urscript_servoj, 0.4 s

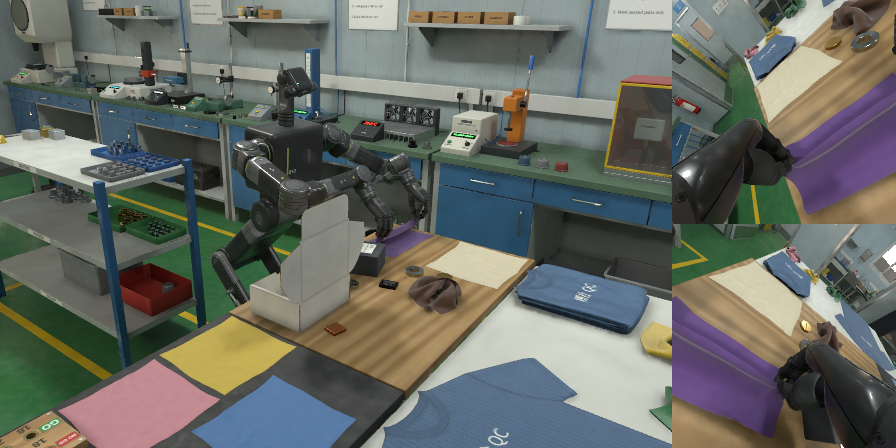R joints 81 15 -87 104 41 -91 87, 476 27 892, 0 0 -100, 100 1 0, 0, tips 16 49 121, 23 56 126, 3 55 125, -13 50 122, -28 51 109. L joints 39 49 -33 120 38 -88 44, 476 249 892, -1 0 -100, -100 -1 1, 0, tips 12 -43 124, 21 -48 125, 1 -51 125, -13 -47 122, -28 -49 109. Torso joints 268. Base. Camera 1576 -1503 1659, -61 70 -36, 75 66 1
servoj([1.4190, 0.2696, -1.5233, 1.8185, 0.7227, -1.5796, 1.5149]) # right
rq_move(255) # right
set_thumb([0.016, 0.049, 0.121]) # right
set_index([0.023, 0.056, 0.126]) # right
set_middle([0.003, 0.055, 0.125]) # right
set_ring([-0.013, 0.050, 0.122]) # right
set_little([-0.028, 0.051, 0.109]) # right
servoj([0.6891, 0.8468, -0.5818, 2.0935, 0.6652, -1.5386, 0.7667]) # left
rq_move(255) # left
set_thumb([0.012, -0.043, 0.124]) # left
set_index([0.021, -0.048, 0.125]) # left
set_middle([0.001, -0.051, 0.125]) # left
set_ring([-0.013, -0.047, 0.122]) # left
set_little([-0.028, -0.049, 0.109]) # left
set_torso([0.268])
set_base([0.000, 0.000, 0.0000])

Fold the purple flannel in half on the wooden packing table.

servoj([1.3848, 0.2596, -1.5453, 1.7295, 0.6828, -1.5021, 1.4817]) # right
set_thumb([0.021, 0.078, 0.102]) # right
set_index([0.019, 0.033, 0.114]) # right
set_middle([0.005, 0.044, 0.119]) # right
set_little([-0.028, 0.052, 0.109]) # right
servoj([0.6802, 0.8105, -0.6092, 1.9993, 0.6202, -1.4642, 0.7318]) # left
set_thumb([0.021, -0.083, 0.099]) # left
set_index([0.017, -0.024, 0.111]) # left
set_middle([0.005, -0.039, 0.119]) # left
set_ring([-0.013, -0.046, 0.122]) # left
set_little([-0.028, -0.050, 0.109]) # left
